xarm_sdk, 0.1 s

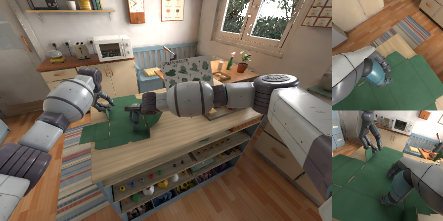R 798 -32 25, 5 31 -95, 100 -1 5, 71, tips 22 12 153, 30 103 155, 7 104 154. L 984 92 50, 18 -57 -80, -12 -82 56, 15, tips 21 -40 153, 30 -76 155, 6 -76 155. Base. Head -19 38. Camera 205 -28 550, 75 -26 -61, -33 -95 0
right.set_servo_cartesian([797.9, -32.0, 25.2, 177.1, -17.9, 90.3])
right.set_gripper_position(508)
right.move_thumb(21.9, 12.1, 152.7)
right.move_index(29.9, 103.3, 154.8)
right.move_middle(6.9, 103.8, 153.5)
left.set_servo_cartesian([984.4, 91.7, 50.1, 144.9, -12.6, 0.2])
left.set_gripper_position(110)
left.move_thumb(21.5, -40.2, 153.4)
left.move_index(29.7, -75.8, 154.6)
left.move_middle(5.9, -76.1, 154.7)
base.move(0.0, 0.0, 0.0)
head.move(-19.0, 37.9)

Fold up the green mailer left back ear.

right.set_servo_cartesian([798.2, -31.9, 7.2, 176.7, -17.9, 89.9])
right.set_gripper_position(513)
right.move_thumb(20.8, 12.5, 152.9)
right.move_index(29.8, 103.7, 154.8)
right.move_middle(6.0, 104.0, 154.6)
left.set_servo_cartesian([985.8, 91.3, 47.3, 144.9, -12.5, 0.2])
left.move_thumb(21.5, -39.9, 153.0)
left.move_index(29.7, -75.4, 154.8)
left.move_middle(5.9, -75.9, 154.6)
head.move(-18.9, 37.9)
